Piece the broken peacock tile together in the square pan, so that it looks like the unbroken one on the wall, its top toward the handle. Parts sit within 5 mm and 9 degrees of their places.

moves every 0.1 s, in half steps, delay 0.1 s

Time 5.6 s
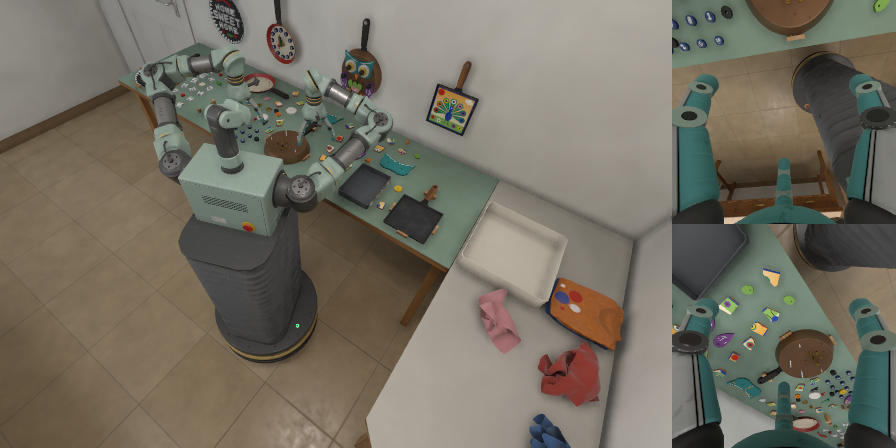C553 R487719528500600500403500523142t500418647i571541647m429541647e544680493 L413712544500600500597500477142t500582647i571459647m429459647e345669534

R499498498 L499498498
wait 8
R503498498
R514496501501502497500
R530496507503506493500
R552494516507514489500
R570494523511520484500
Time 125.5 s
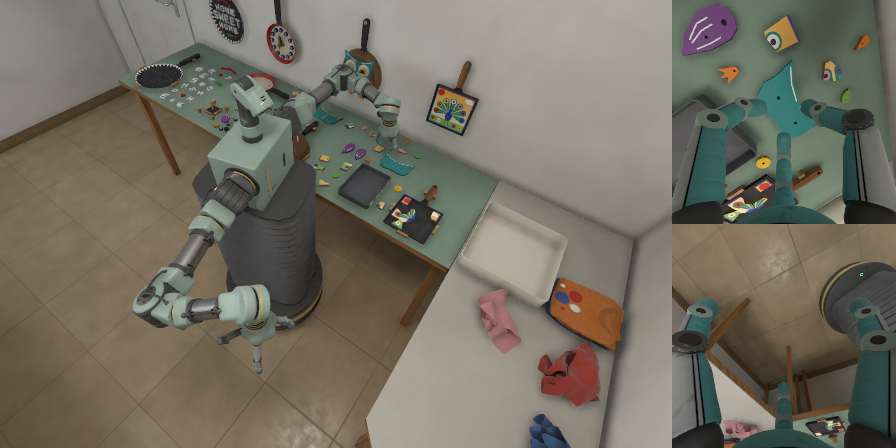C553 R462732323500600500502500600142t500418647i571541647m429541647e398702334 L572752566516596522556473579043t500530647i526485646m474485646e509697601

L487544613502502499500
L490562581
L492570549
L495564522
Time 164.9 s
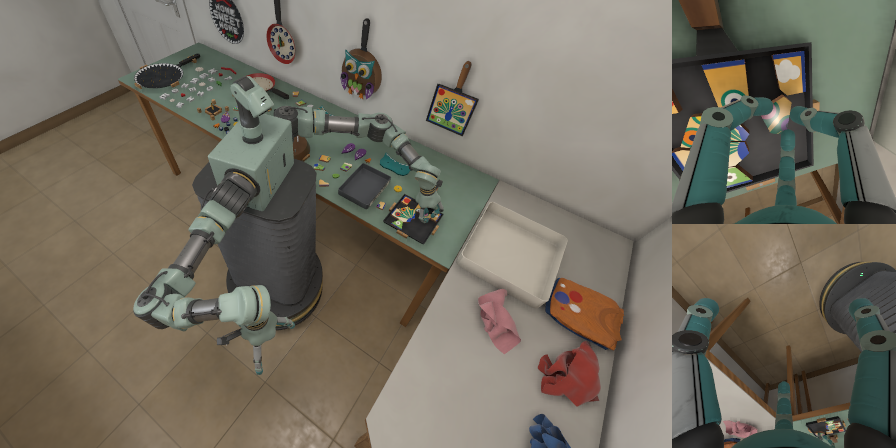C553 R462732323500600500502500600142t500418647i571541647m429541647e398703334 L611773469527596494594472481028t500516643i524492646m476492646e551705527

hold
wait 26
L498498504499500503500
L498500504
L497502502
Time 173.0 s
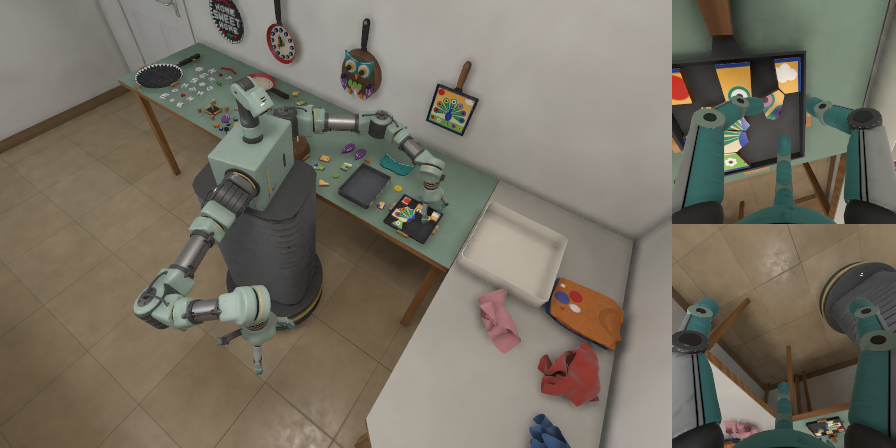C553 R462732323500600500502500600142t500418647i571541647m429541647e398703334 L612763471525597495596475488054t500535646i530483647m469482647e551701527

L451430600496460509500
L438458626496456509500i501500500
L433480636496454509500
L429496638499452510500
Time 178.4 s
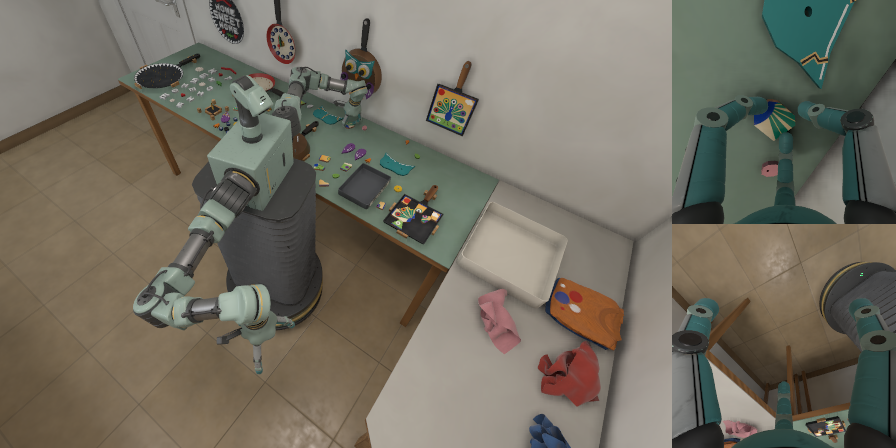C553 R462732324500600500502500600142t500418647i571541647m429541647e399702334 L529777633488596525460473587040t500524644i527488646m473488646e467710615

hold
L498496501
L498486501
L497474499
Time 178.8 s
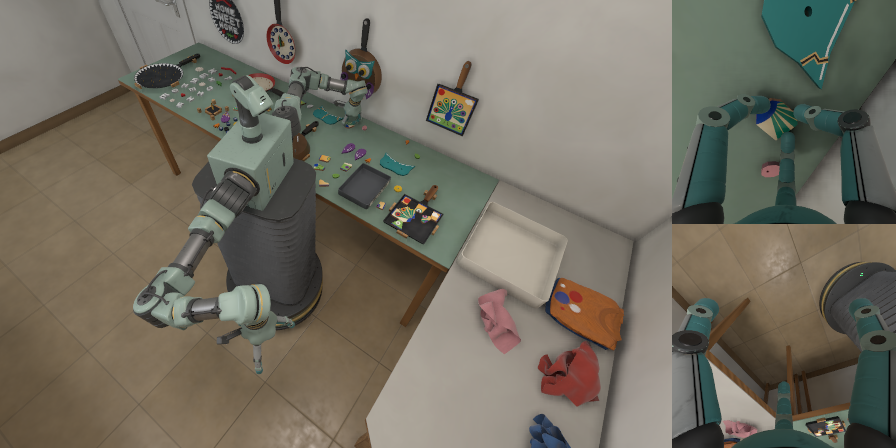C553 R462732324500600500502500600142t500418647i571541647m429541647e399702334 L529777633488596525460472587037t500521643i527490646m472490646e467710615

L499452498500502500500
L500434493500504500500
L506412482500508500500
L512402465499512498500
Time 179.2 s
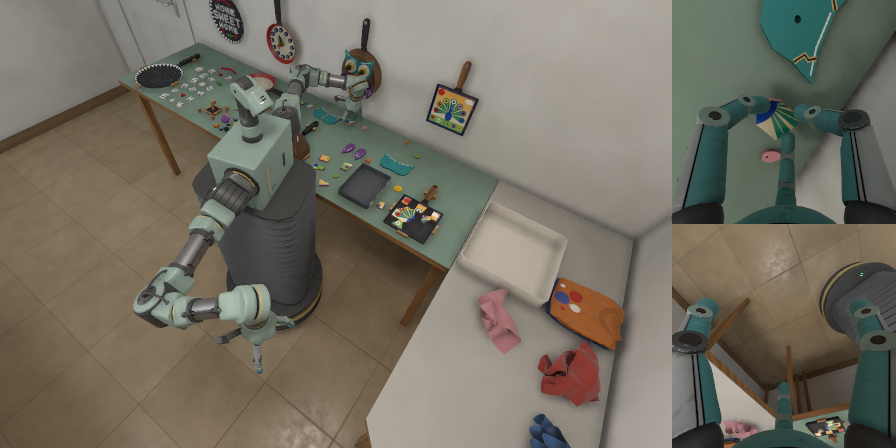C553 R462732324500600500502500600142t500418647i571541647m429541647e399702334 L530769632489596525462473588037t500521643i527490646m472490646e466707615

L527408432497516499500
L540426401497520499500
L553456375498522501500
L556480361498522501500
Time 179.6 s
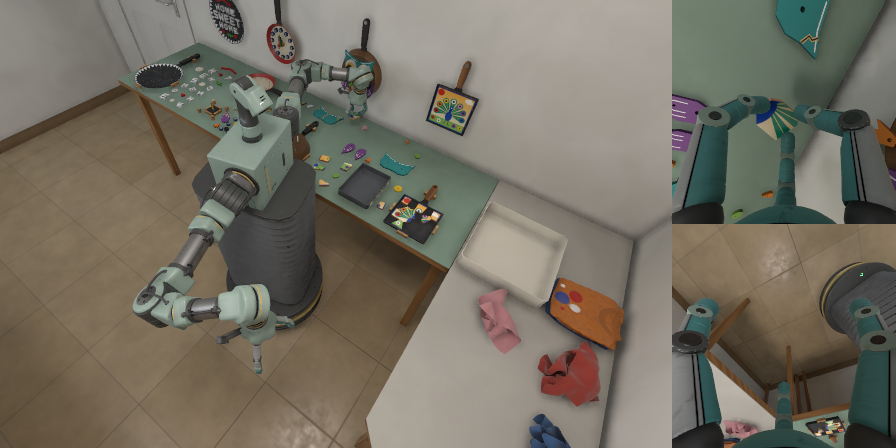C553 R461732324500600500502500600142t500418647i571541647m429541647e399702334 L535753619492596525471474592037t500521643i527490646m472490646e469702615

L559494357498520501500
L557498355497520499500
L557498358497520499500
L556498356497522499500
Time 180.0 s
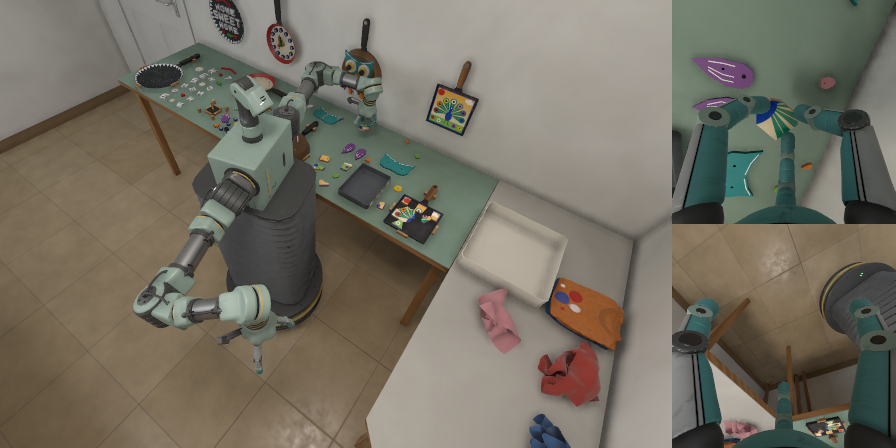C553 R462732323500600500502500600142t500418647i571541647m429541647e399702334 L546752593495597525483474595037t500521643i527490646m472490646e485701612

L559498357497522499500
Re500500500 L559498357497522499500e619500438
L559496357497522499500
L559496357499522498500
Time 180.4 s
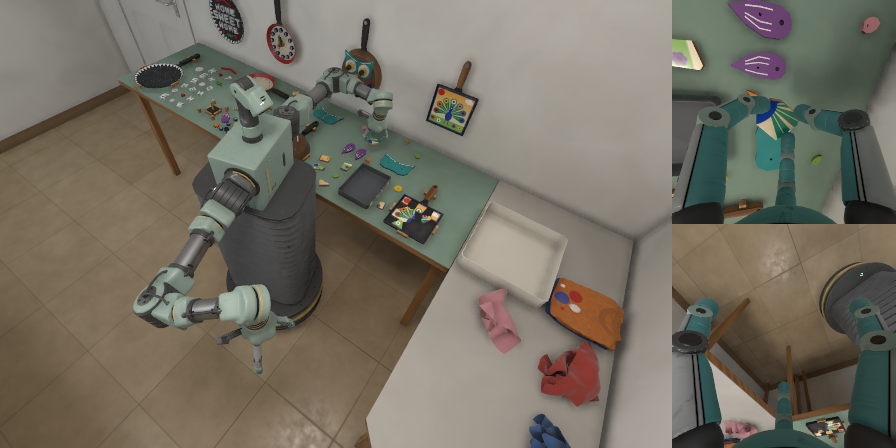C553 R462732323500600500502500600142t500418647i571541647m429541647e399702334 L557752567499597525496475597037t500521643i527490646m472490646e506702603

L557498358500520500500
L557498358500520500500e604492397
L557496358499520498500e597480390
L559496357499522498500e590480382
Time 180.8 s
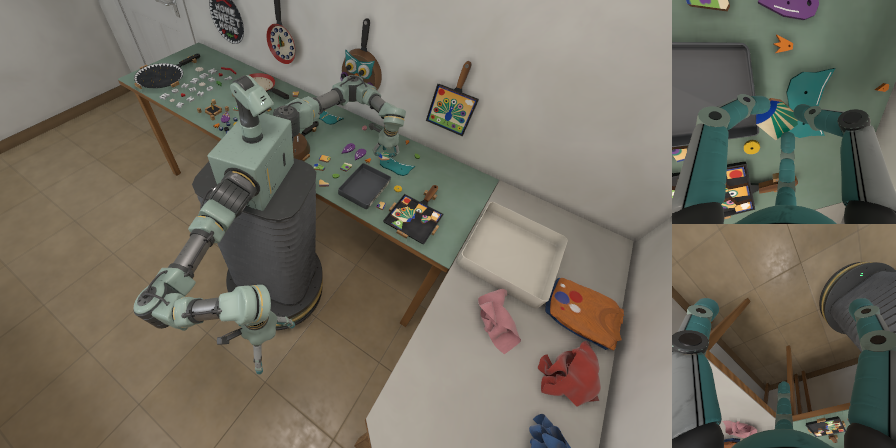C553 R462732323500600500502500600142t500418647i571541647m429541647e399703334 L570752538502597525511475596037t500521643i527490646m472490646e531700582

L559496357499522498500
L559496357499522498500
L557500358499522498500
L558500360499522498500
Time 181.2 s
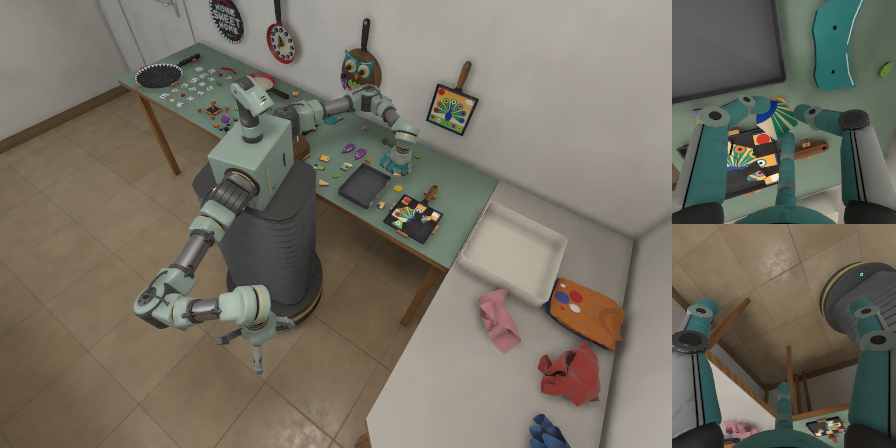C553 R462732323500600500502500600142t500418647i571541647m429541647e398703334 L581752511506597524524475594037t500521643i527490646m472490646e544698559

L558498360500522500500
L558498360502522499500
L558500360501522497500
L555510364501522497500
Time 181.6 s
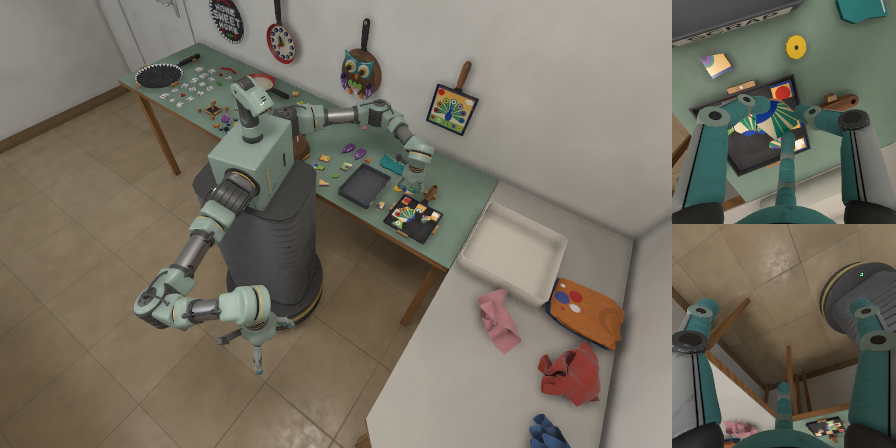C553 R462732323500600500502500600142t500418647i571541647m429541647e398703334 L591752488508597524535474590037t500521643i527490646m472490646e550697539

L548536382501522497500
L537562407501520497500
L524578443501520497500
L513580471501518497500e493546453
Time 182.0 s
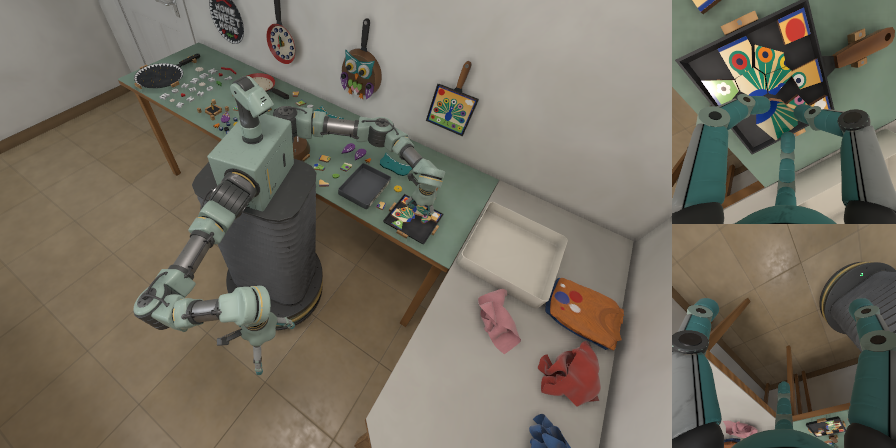C553 R462732323500600500502500600142t500418647i571541647m429541647e398703334 L599760467512596524546473585037t500521643i527490646m472490646e551700513

L505566492501512497500
L500548500499508498500
L499526503
hold
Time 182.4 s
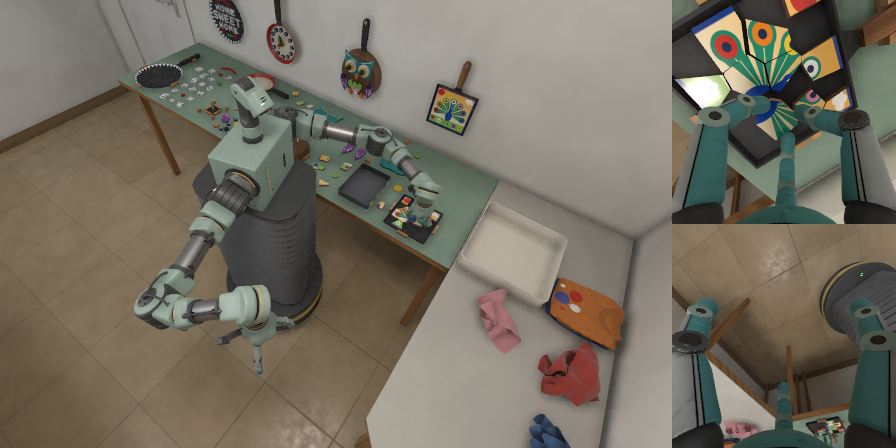C553 R462732323500600500502500600142t500418647i571541647m429541647e398703334 L601772465515596523552473581037t500521643i527490646m472490646e550708508

L498500504500500500500
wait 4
L499496505
hold
hold
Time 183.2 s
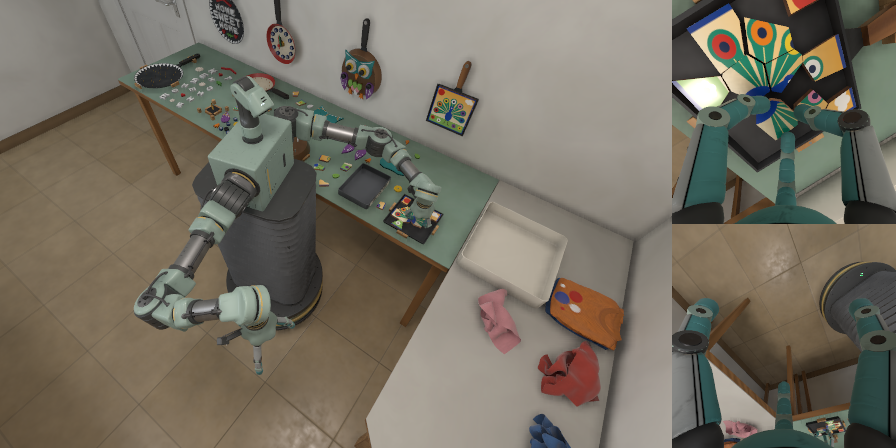C553 R462732323500600500502500600142t500418647i571541647m429541647e398703334 L601772465515596523552472581037t500521643i527490646m472490646e550708508

hold
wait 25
L496500505497500499500
L494502506496498498500
L494504506496498498500
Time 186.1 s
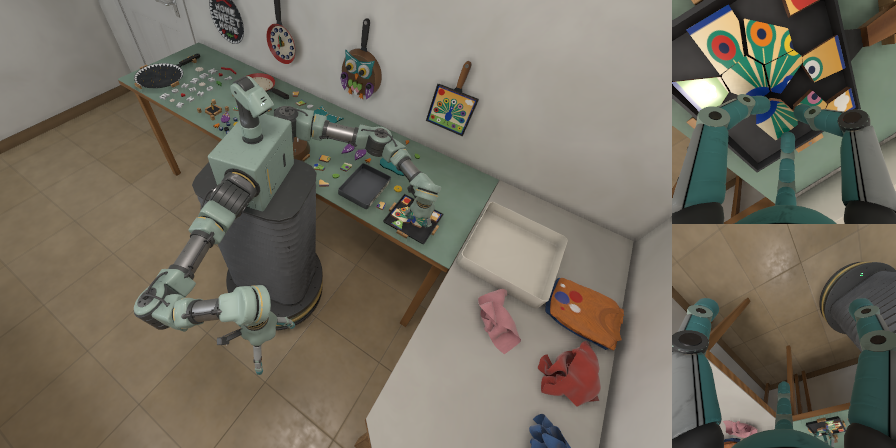C553 R462732323500600500502500600142t500418647i571541647m429541647e398703334 L601773465515596522552473581037t500521643i527490646m472490646e550708509

L496504505
L498506504
L499508503
L499508503
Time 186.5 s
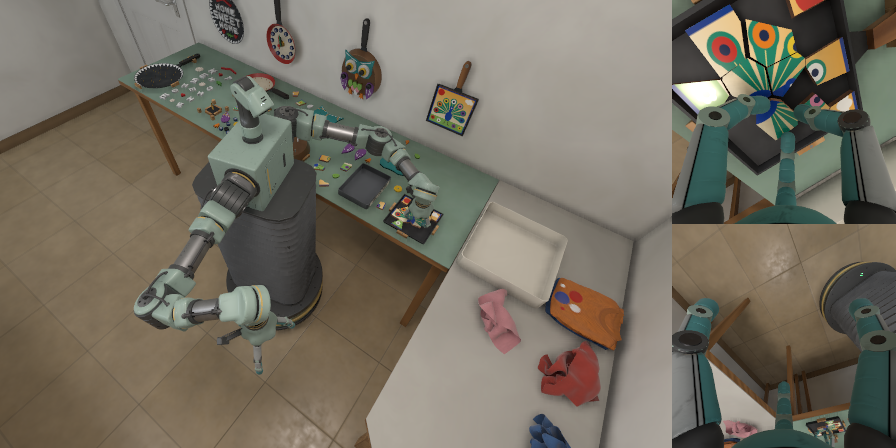C553 R462732323500600500502500600142t500418647i571541647m429541647e398703334 L600774465516596522551473582037t500521643i527490646m472490646e550709510

L499506505
hold
hold
L498498504
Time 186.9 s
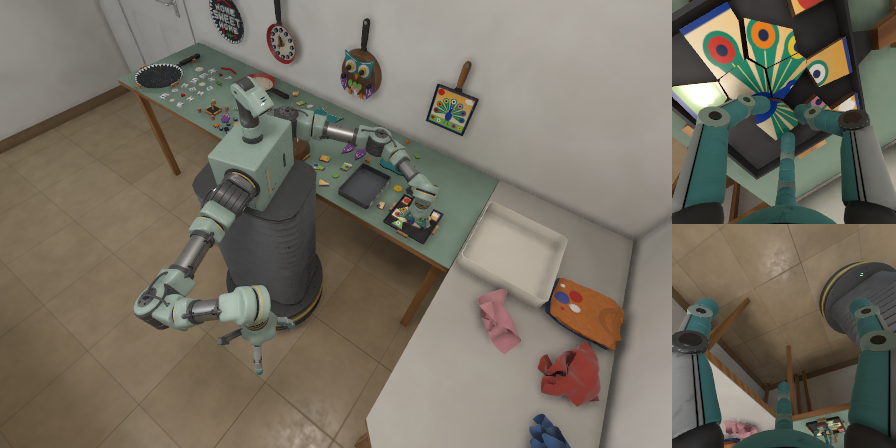C553 R462732323500600500502500600142t500418647i571541647m429541647e398703334 L600775466516596521551473582037t500521643i527490646m472490646e550710511

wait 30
L500498504t500501501i487503496m513504496
Lt500506502i493500498m507500498
L500498507t500512503i501496500m499496500
Lt500513503i504494501m496494501
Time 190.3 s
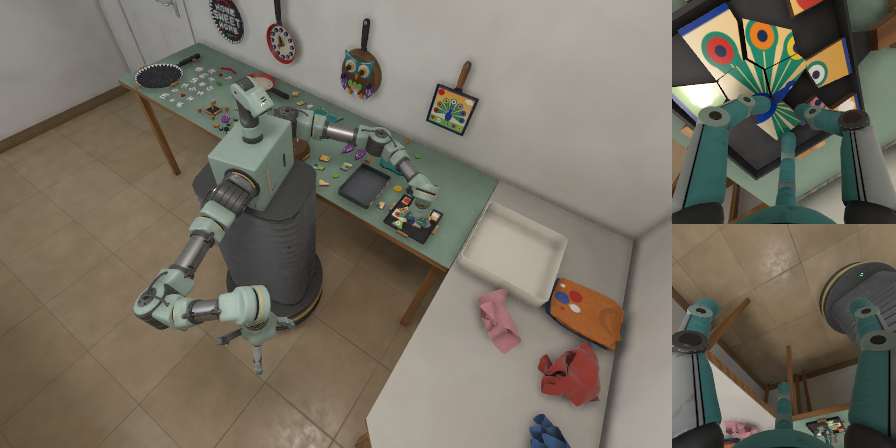C553 R462732323500600500502500600142t500418647i571541647m429541647e398703334 L601776466516596522551473582038t500523644i527490646m472491646e550710511

L499496505i504493501m496493501
L499494503i504493501m497494501
L499486503t500501500i504494501m499497500
L497474502i504495501m500499500
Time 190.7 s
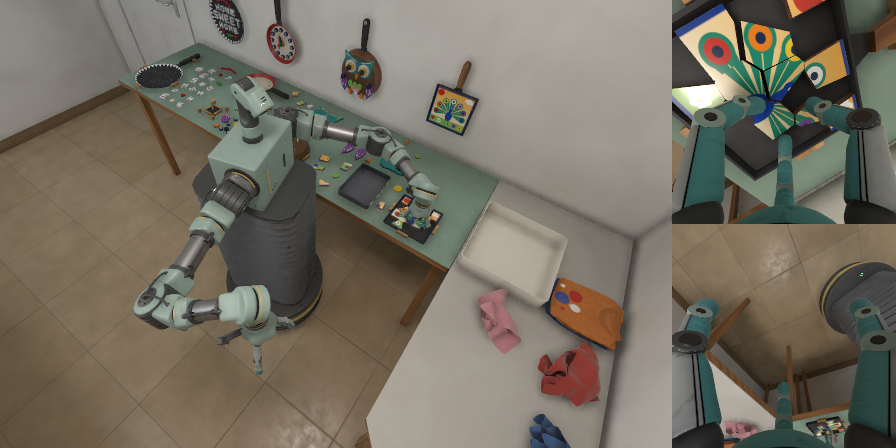C553 R462732323500600500502500600142t500418647i571541647m429541647e398703334 L601775467516596521551473582053t500535647i529484646m469483647e550710511

L496454505i502498500
L495436510t500504500i503499500m497498500
L485420525498500501500i502500500
L471416545i501501500
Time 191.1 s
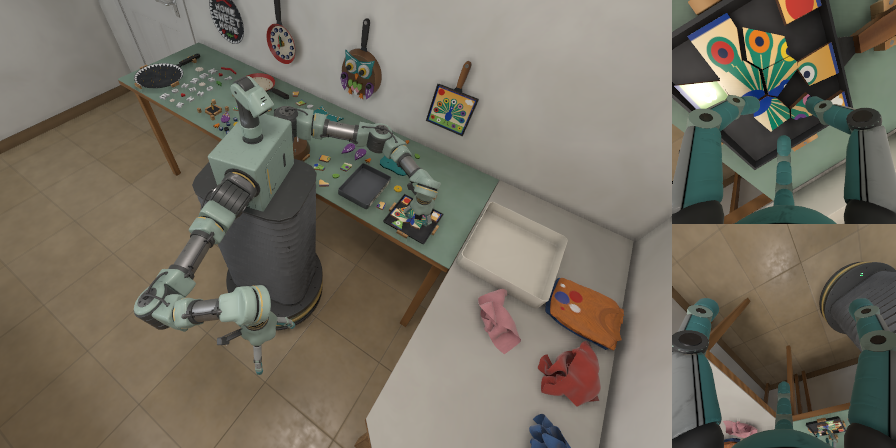C553 R462732323500600500502500600142t500418647i571541647m429541647e398703334 L601769467516596521551473582057t500536647i533480647m469482647e551706512

L449430578498500504500
L432452604498500504500
L421474625499500505500
L417488630499500505500
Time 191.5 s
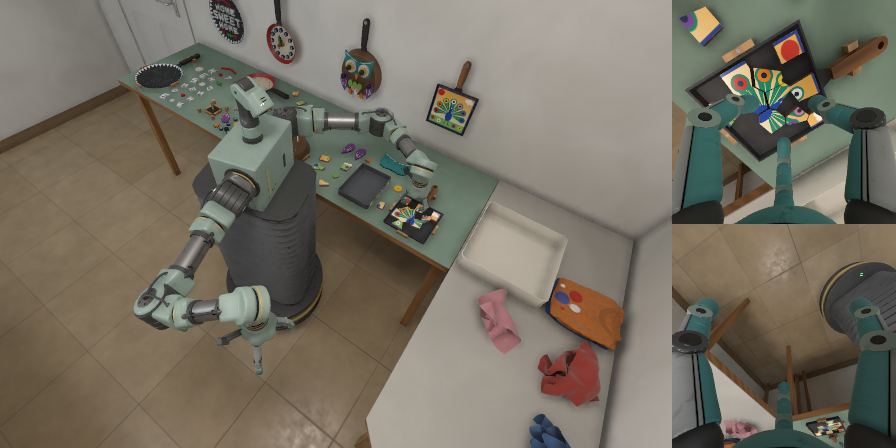C553 R462732323500600500502500600142t500418647i571541647m429541647e398703334 L591756481515597520552475582062t500539647i534481647m466480647e551696536

L415496631499500505500
L415500631499500505500
L415498631499500505500
L415498631499500505500
